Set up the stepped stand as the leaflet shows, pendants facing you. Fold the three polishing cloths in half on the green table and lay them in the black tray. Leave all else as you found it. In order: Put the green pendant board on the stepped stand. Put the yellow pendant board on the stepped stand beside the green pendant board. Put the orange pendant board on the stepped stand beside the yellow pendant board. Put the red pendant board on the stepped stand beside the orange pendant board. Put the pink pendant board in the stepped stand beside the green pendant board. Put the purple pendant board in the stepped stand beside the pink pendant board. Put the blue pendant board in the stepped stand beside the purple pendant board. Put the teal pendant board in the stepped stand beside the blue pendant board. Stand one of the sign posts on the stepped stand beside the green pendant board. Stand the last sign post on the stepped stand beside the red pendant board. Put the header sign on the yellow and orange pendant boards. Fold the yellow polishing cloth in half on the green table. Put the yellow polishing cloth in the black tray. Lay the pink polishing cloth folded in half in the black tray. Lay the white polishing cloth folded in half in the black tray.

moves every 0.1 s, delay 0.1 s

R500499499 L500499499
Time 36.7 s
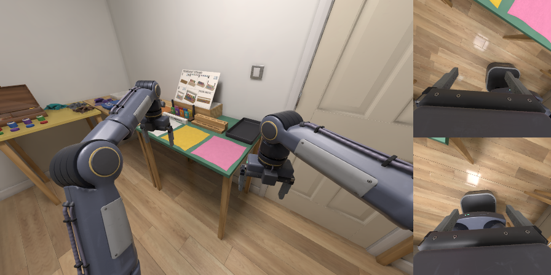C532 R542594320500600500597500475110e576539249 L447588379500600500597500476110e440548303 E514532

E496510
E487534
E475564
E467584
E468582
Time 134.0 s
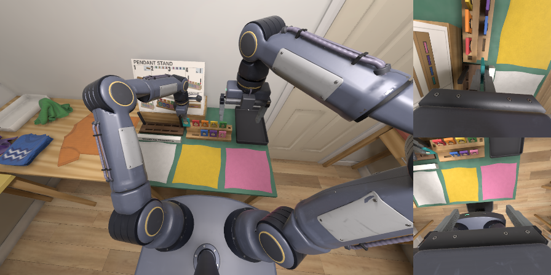C555 R527586330500600500600500491110e572531265 L472649386500600500491500400007e439557322 E505555

L526515497
L514522498
L506526499
L501528499
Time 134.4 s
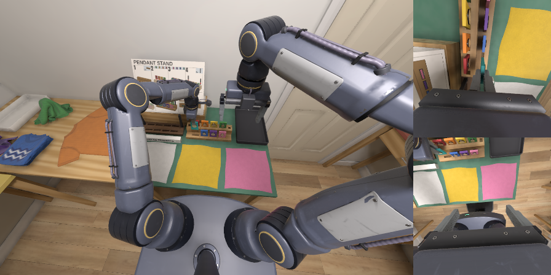C555 R527586330500600500600500491110e572531265 L482656385500600500491500400007e446560325 E505555

L500526499
L500519499
L500512499
L500506499
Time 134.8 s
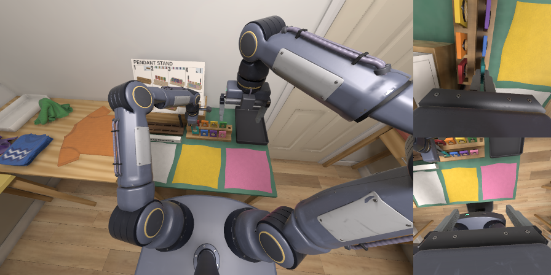C555 R527586330500600500600500491110e572531265 L482666385500600500491500400007e447564329 E505555

hold
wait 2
L500500499
L499502499
L499503499
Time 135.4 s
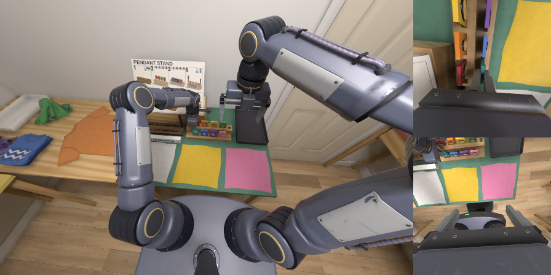C555 R527586330500600500600500491110e572531265 L482667385501600500491500400007e447565329 E505555

L499504499
L500505499
L500505499
L500505499
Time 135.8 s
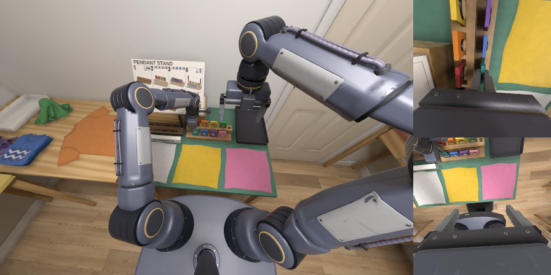C555 R527586330500600500600500491110e572531265 L482669385501600500491500400007e447566330 E505555

L500505499
L500505499
L500504499
L500503499
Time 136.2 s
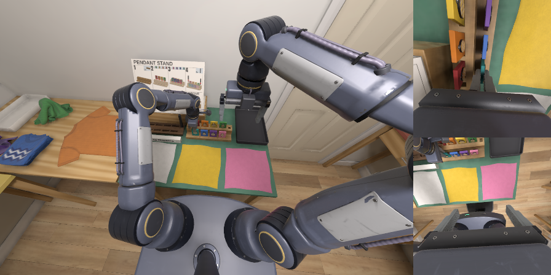C555 R527586330500600500600500491110e572531265 L482672385500600500491500400007e447567331 E505555

hold
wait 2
L500500499500500500511
hold
hold
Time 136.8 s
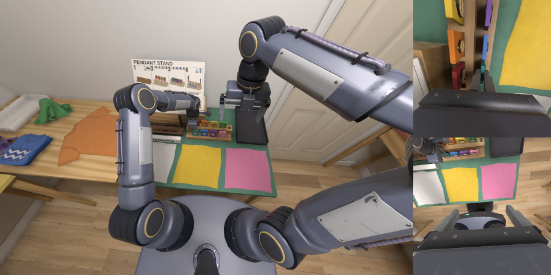C555 R527586330500600500600500491110e572531265 L482673385500600500491500400007e448568331 E505555

hold
hold
hold
hold
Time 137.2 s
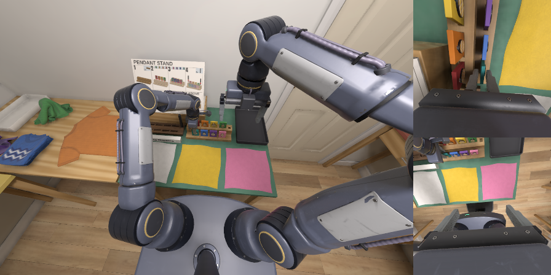C555 R527586330500600500600500491110e572531265 L482673385500600500491500400018e448568331 E505555

hold
L499494499
L499489499
L500482499
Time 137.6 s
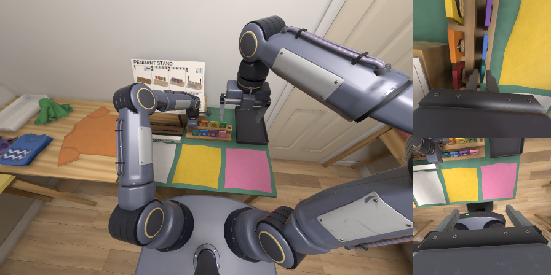C555 R527586330500600500600500491110e572531265 L481672385500600500491500400018e447568331 E505555

L501476499
L500468499
L498463501
L491462506500500498500
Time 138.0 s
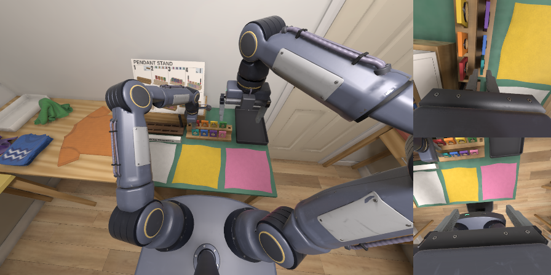C555 R527586330500600500600500491110e572531265 L481661385501600500491500400018e446563328 E505555

L482465513500500495504
L472476520499500491500
L466486525499500489506
L465493526499500489500
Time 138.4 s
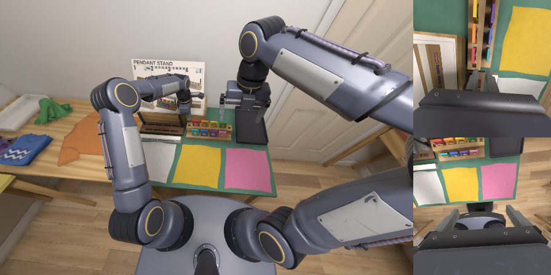C555 R527586330500600500600500491110e572531265 L473648392509600499491500400018e440560325 E505555

L469495523500500490507
L475499519500500491500
L479504515500500493500
L487511510500500496500
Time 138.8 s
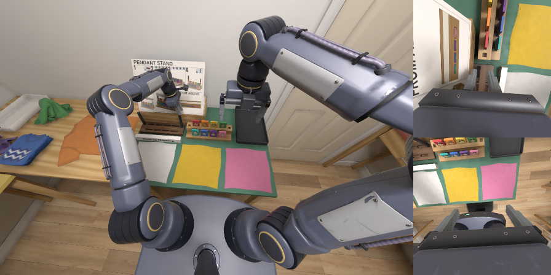C555 R527586330500600500600500491110e572531265 L461647401523597498491500400025e430568328 E505555

L493515505
L498515501
L499511500
hold
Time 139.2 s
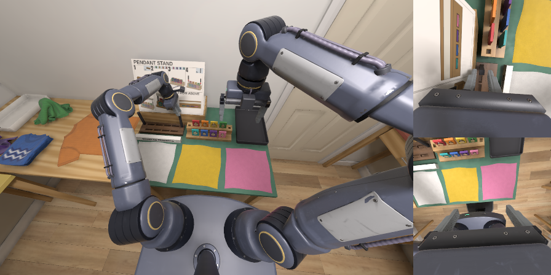C555 R527586330500600500600500491110e572531265 L458653403526597498491501400025e428573330 E505555

hold
hold
L501503498
L501507499
L501509499499500500500
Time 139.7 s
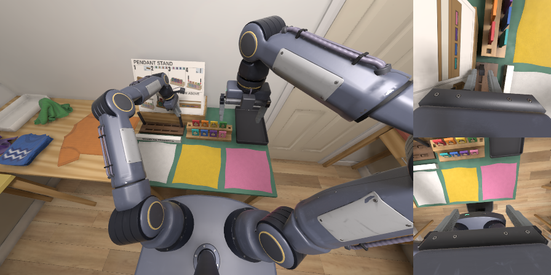C555 R527586330500600500600500491110e572531265 L458655403525597498491501400025e428574331 E505555

L501509499
L501509499
L500508499
hold
